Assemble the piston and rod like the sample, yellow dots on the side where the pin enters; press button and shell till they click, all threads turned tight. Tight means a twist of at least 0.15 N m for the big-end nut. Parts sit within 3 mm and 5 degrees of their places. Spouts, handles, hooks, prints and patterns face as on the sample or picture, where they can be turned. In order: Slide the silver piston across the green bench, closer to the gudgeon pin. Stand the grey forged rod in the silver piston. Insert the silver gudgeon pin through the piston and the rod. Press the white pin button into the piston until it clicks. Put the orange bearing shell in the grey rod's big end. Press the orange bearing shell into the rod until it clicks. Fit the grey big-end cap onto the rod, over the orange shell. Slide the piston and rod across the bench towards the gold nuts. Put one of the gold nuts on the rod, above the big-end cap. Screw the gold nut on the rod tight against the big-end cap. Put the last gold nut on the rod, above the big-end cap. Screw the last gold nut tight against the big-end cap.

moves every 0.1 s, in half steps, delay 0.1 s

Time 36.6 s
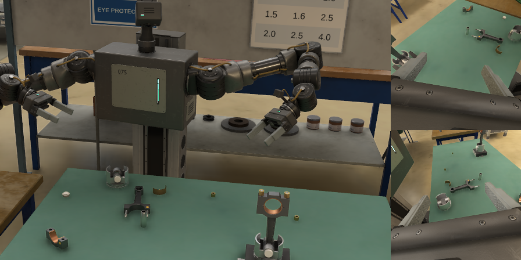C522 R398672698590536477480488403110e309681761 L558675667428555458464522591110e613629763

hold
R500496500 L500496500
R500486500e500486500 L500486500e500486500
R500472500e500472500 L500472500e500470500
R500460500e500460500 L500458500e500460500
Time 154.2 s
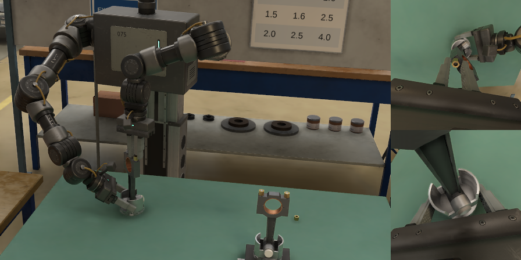C522 R459734664581557513516500401079e371652696 L462688656500600500402500522022e517592652

L499500503500388500500e505512496
L500500500500388500500
L500500500500388500500
L500500500500388500500e498500501
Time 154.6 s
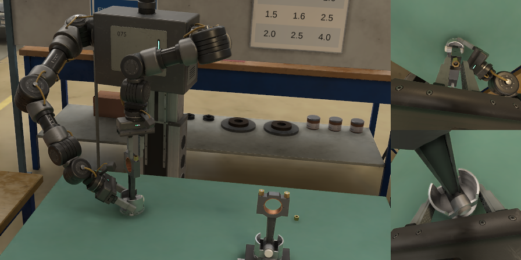C522 R459734664581557513516500401079e371652696 L462688656500600500417500444022e518595651

L500500500500388500500e497486503
L500498500500388500500
L501500502502388499500
L500500500500388500500e500498500
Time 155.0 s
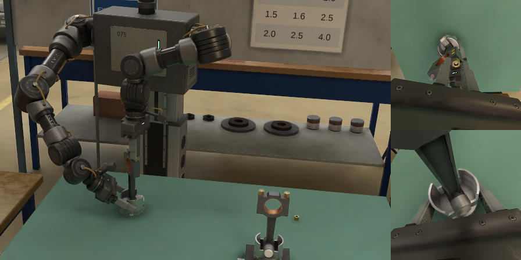C522 R459734664581557513516500401079e371652696 L462688656500600500483500401022e518595651

L500502500500388500500e499486503
L498500501500392500500
L500500500500412500500
L500502500500438500487
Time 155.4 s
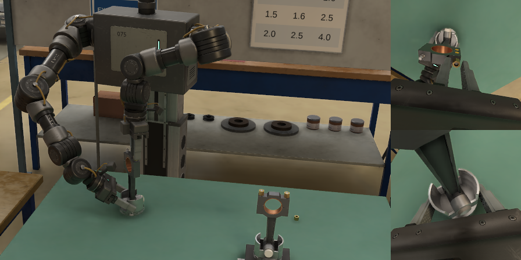C522 R459734664581557513516500401079e371652696 L462688656500600500554500416022e518595651

L500502500500480500500
L501500502500522500500e501490502
L501498502500564500500
L500500500500596500500
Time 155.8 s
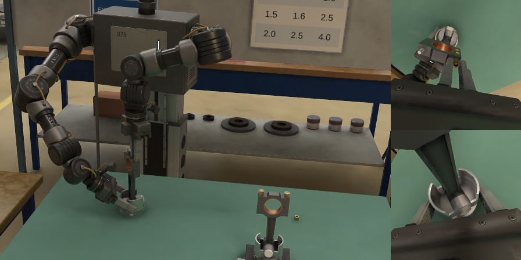C522 R459734664581557513516500401079e371652696 L462688656500600500546500411013e517594652

L500500500500610500500
L500500500500612500500e493482505
L500500500500614500490
L500498500500612500500
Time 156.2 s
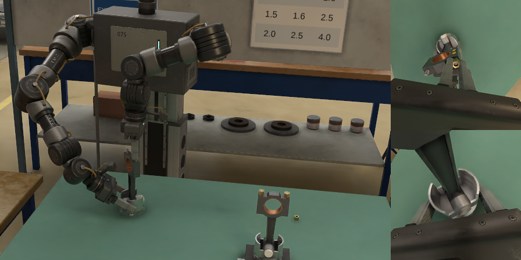C522 R459734664581557513516500401079e371652696 L462688656500600500468500405013e516591652

L501498502500614500500e491484505
L500500500500612500500
L500498500500614500500
L500498500500614500500e494478507
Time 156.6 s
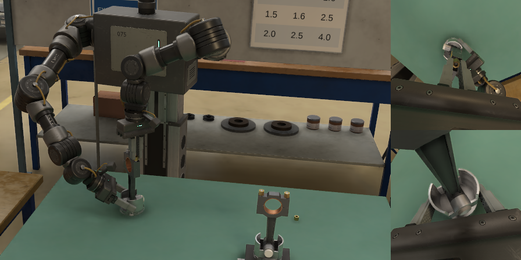C522 R459734664581557513516500401079e371652696 L462688656500600500409500459013e515589653

L500498500500612500500
L500498500500612500500
L501498502500614500500
L501500502500614500500e490480508
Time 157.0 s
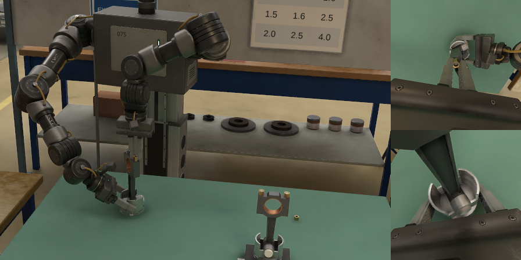C522 R459734664581557513516500401079e371652696 L462688656500600500408500538013e514585654

L500500500500614500500
L500500500500612500500
L500500500500612500500
L500500500500614500500e500500500
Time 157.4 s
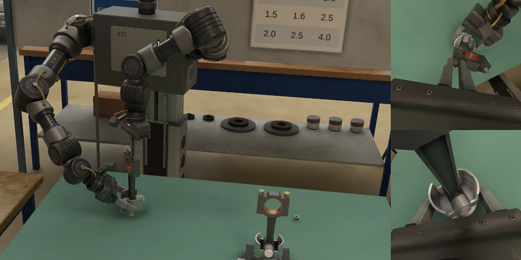C522 R459734664581557513516500401079e371652696 L462688656500600500465500594013e512582656

L500500500500612500500
L500500500500614500500
L500500500500614500500e501504497
L501500502500612500500
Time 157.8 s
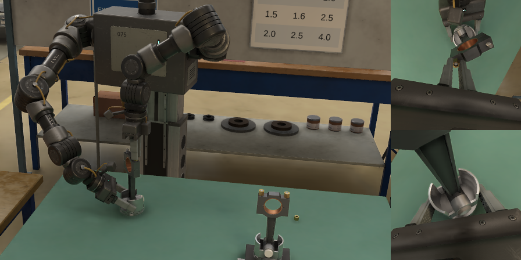C522 R459734664581557513516500401079e371652696 L462688656500600500545500589013e512582656

L500500500500612500500
L500500500500610500500
L500500500500590500500
L500500500501564502500
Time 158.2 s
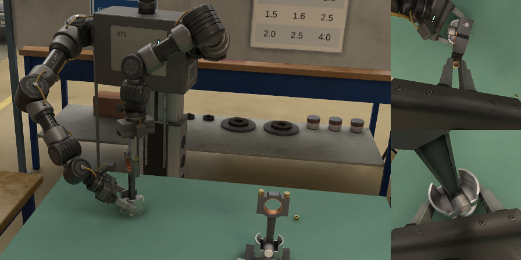C522 R459734664581557513516500401079e371652696 L462688656500600500594500535013e511581656

L500500500500536500500
hold
hold
hold
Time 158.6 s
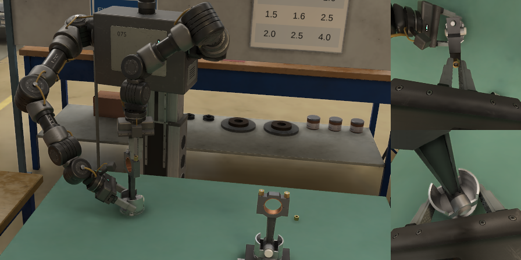C522 R459734664581557513516500401079e371652696 L462688656500600500598500520013e510580657

L501498502500482500510
L501498502500460500509
L500496500500428500500
L500494500500404500500e509506496
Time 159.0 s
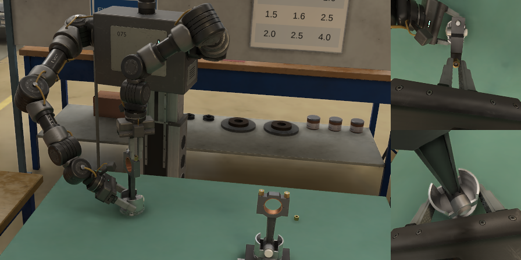C522 R459734664581557513516500401079e371652696 L462688656500600500589500546013e511581656

L500494500500392500500
L498496501500388500500
L500500500500388500500
L500502500500388500500e509514495
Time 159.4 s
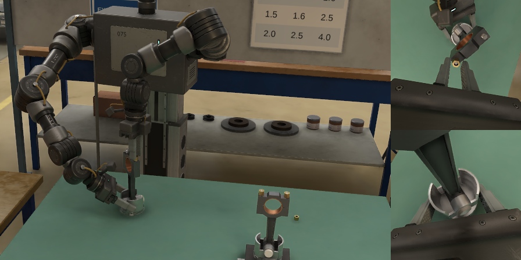C522 R459734664581557513516500401079e371652696 L462688656500600500529500596022e513584655

L500500500500388500500
L501500502500388500500
L501500502500388500500
L500500500500388500500e505512496
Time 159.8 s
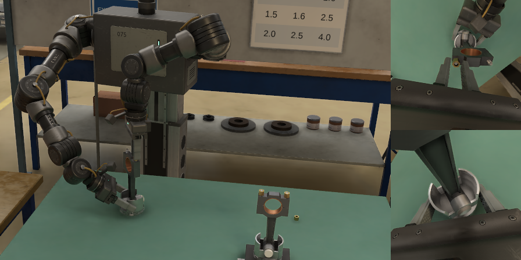C522 R459734664581557513516500401079e371652696 L462688656500600500451499587022e515588653

L500500500500388500500
L500498500499388498500
L500500500499388498500
L500500500500388500500e503512497
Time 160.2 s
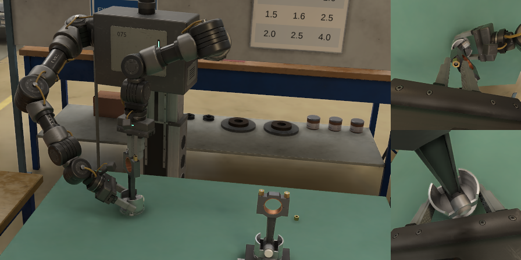C522 R459734664581557513516500401079e371652696 L462688656500600500403500524022e516591652

L499500503500388500500
L499500503500388500500
L500500500500388500500
L502500499500388500500
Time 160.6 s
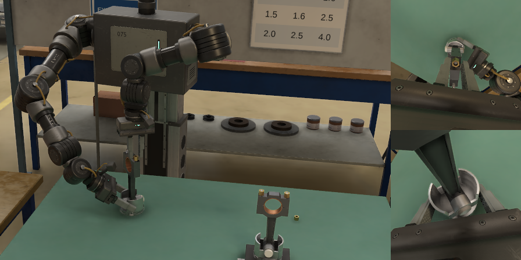C522 R459734664581557513516500401079e371652696 L462688656500600500416500446022e518594652

L500500500500388500500e501510497
L499500503500388500500e494490502
L498500501500388500500e497486503
L500500500502388499500
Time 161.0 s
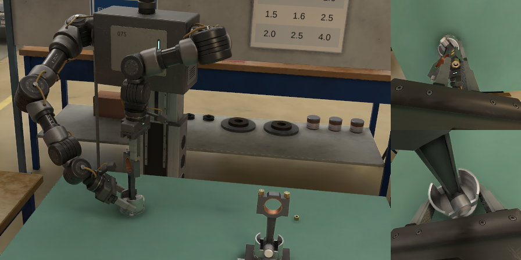C522 R459734664581557513516500401079e371652696 L462688656500600500481500402022e517594652

L500500500502388499500
L502500499500390500500e498494501
L500502500500410500500
L499500503500438500487e496494501
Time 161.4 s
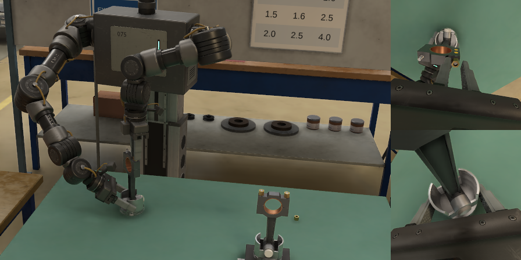C522 R459734664581557513516500401079e371652696 L462688656500600500553500415022e517594651

L501502502500482500500
L500500500500522500500
L500500500500566500500
L500500500500596500500e493486505
